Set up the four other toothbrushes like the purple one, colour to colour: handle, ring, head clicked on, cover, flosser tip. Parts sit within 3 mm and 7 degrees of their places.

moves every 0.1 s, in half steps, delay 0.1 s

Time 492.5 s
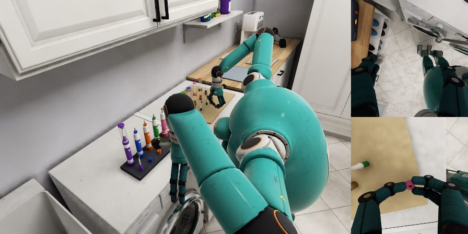C534 R546679539500600500568500426009t500486629i512511630m488511630e609578540 L494626355501600499526500596126t500575645i512426647m488426647e523584288

R435434455
R424442448497500500500
R419448447496500498500
R418452446496498498500
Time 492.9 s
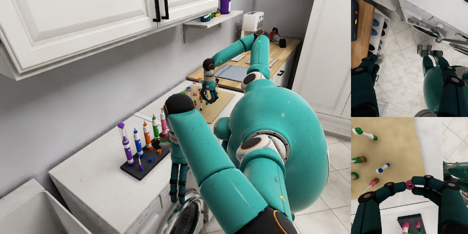C534 R532666530500600499568500426009t500486629i512511630m488511630e604582544 L494626355501600499526501596126t500575645i512426647m488426647e522584288

R416454444496498498500
R418452443
R419450445496498498500
R423446446496498498500e396530505
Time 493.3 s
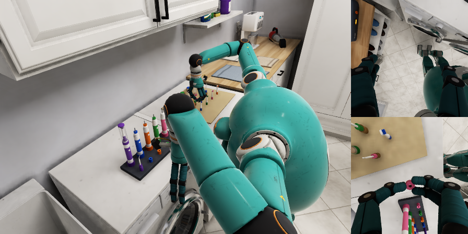C534 R512654517502600497569497428009t500486629i512511630m488511630e578596553 L494626355501600499526501596126t500575645i512426647m488426647e522584288

R426442447496498498500e393516492
R426442447
R425444445496498498500
R422450442
